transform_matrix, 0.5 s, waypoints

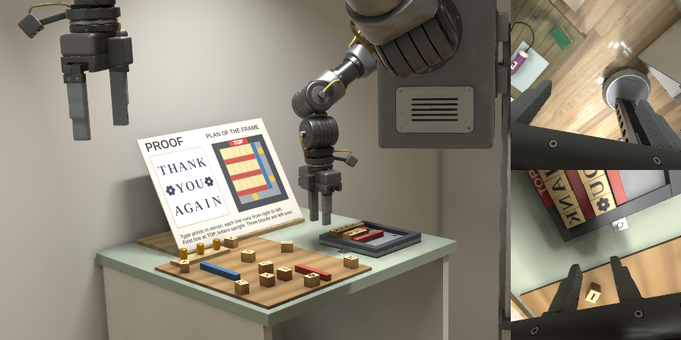R 350 -442 81, 1 0 -100, -74 67 -1, 38. L 462 469 456, 0 0 -100, 0 -100 0, 110. Camera -31 1496 621, 26 -94 -21, -97 -26 -4
right matrix: -0.669 -0.743 0.009 0.350 -0.743 0.669 0.002 -0.442 -0.007 -0.005 -1.000 0.081; gripper: 0.038
left matrix: 1.000 0.000 -0.001 0.462 0.000 -1.000 0.001 0.469 -0.001 -0.001 -1.000 0.456; gripper: 0.110

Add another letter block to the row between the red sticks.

right matrix: -0.861 -0.509 0.006 0.506 -0.509 0.861 -0.005 -0.317 -0.003 -0.008 -1.000 0.082
left matrix: 1.000 -0.001 0.000 0.461 -0.001 -1.000 0.000 0.469 0.000 0.000 -1.000 0.457
